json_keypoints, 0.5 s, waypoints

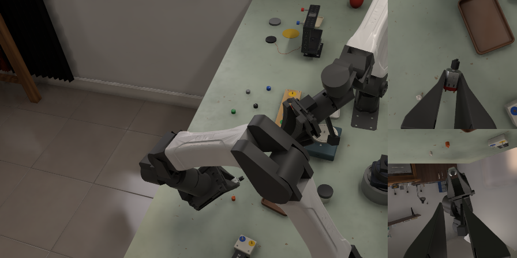R 246 39 133, 68 62 -39, -69 73 -3, 27. L 343 130 77, -31 -45 -83, -67 73 -14, 19. Camera 138 715 900, 31 -63 -71, -93 -34 -11
{"right": {"points": [164.8, -36.2, 180.0, 262.2, 21.5, 133.6, 229.9, 55.6, 132.1]}, "left": {"points": [380.9, 184.5, 176.5, 330.2, 144.1, 73.7, 356.2, 115.9, 79.3]}}

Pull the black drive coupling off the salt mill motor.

{"right": {"points": [175.2, -22.2, 170.8, 272.6, 35.4, 124.5, 240.4, 69.6, 123.0]}, "left": {"points": [337.7, 163.9, 183.5, 284.4, 99.4, 96.3, 305.6, 80.7, 101.9]}}
